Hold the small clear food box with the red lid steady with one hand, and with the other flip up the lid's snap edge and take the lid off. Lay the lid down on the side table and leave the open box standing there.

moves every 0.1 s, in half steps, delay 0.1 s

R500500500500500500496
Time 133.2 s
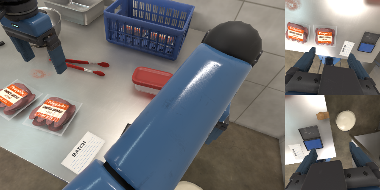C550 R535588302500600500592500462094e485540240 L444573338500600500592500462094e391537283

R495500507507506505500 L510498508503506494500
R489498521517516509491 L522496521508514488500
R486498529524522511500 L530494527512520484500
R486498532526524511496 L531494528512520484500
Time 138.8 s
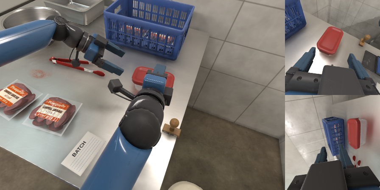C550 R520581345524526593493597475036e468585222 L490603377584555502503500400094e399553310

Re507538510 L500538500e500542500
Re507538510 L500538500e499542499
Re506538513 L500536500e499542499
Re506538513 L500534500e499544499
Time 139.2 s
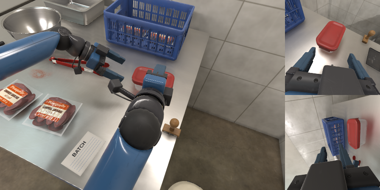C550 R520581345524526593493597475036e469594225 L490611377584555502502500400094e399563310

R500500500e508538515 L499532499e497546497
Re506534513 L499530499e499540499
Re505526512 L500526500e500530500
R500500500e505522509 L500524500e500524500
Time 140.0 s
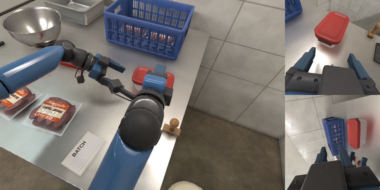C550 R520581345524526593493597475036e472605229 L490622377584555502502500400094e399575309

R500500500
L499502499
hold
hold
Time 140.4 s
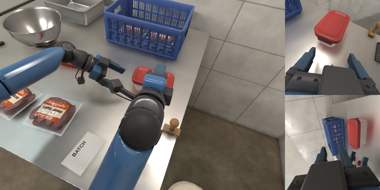C550 R520581345524526593494597475036e472605229 L490623377584555502502500400094e399576309

hold
R500502500
R500508500e500508500 L500498500e499510499
R499514499e500516500 Le497520497
R499520499e500524500 Le499528496
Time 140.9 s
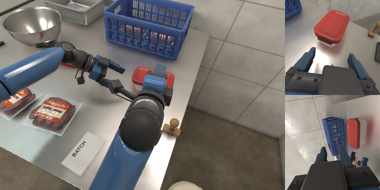C550 R520583345524526593493597475036e472607229 L490622377584555502502500400094e398578309

R500526500e500528500 Le499534496
R500532500e500534500 Le499538496
R500536500e500536500 Le497540497
R500538500e500538500 Le499542499
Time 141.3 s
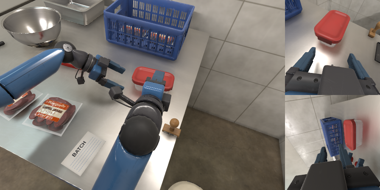C550 R520589345524526593493597475036e472614229 L490623377584555502503500400094e398586308

R500538500e500540500 Le500540500
R500536500e500538500 Le500538500
R500534500e500536500 Le501534501
R499530499e500532500 Le501530501
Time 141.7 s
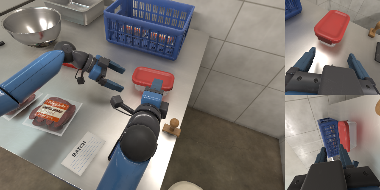C550 R520597345524526593493597475036e472620229 L490623377584555502503500400094e398593308

R499526499e500526500 L500500500e501524501
R500520500e500518500 Le501518501
R500512500e500512500
hold
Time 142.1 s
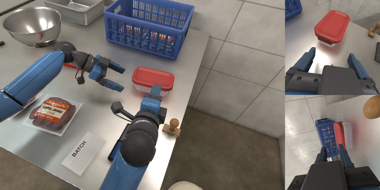C550 R520603345524526593493597475036e472627229 L490623377584555502503500400094e398599309

hold
R500502503
R495520524
R491538546
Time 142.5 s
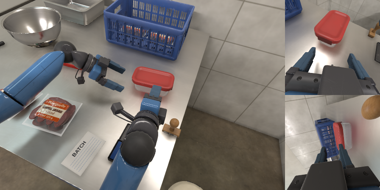C550 R520604346524526594494597475036e472627230 L490622377584555502502500400094e398599309

R490546558 L500502500
R490544558
R490542555
R491538549
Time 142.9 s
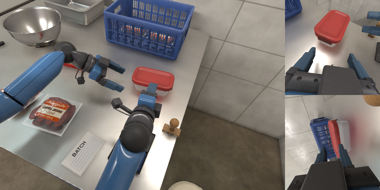C550 R518613358524526593493597475036e472625236 L490623377584555502502500400094e398599309

R494528538
R500516527
R505508520
R504504516
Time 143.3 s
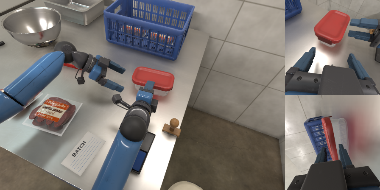C550 R517619366524526593493597475036e473624239 L490623377584555502502500400094e398599308

R502502509
hold
R500498500
hold
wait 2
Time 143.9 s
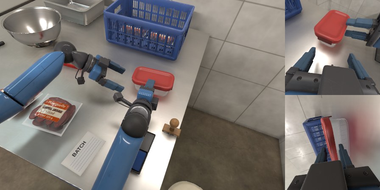C550 R518619368524526593493597475036e474623241 L490623377584555502502500400094e398599309

R500500500500502500478
hold
R499500499500500500500
hold
R501498499
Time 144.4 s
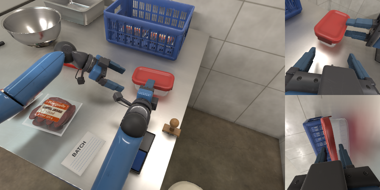C550 R518619368525526593493597475036e474623241 L490623377584555502502500400094e398599309

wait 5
R500500500500500500514
hold
hold
hold
